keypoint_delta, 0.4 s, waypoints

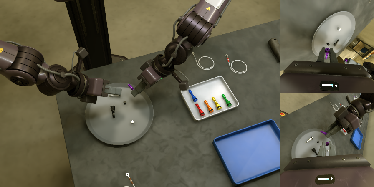R -68 706 397, 69 68 23, 71 -59 -39, 9. L -3 760 429, -57 80 -19, -51 -52 -68, 15. Base. Camera 824, 1 88 48, 100 -1 0

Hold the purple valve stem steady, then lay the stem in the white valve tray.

R513499504506494497493505504 L522511501491486495450457487 B500500500
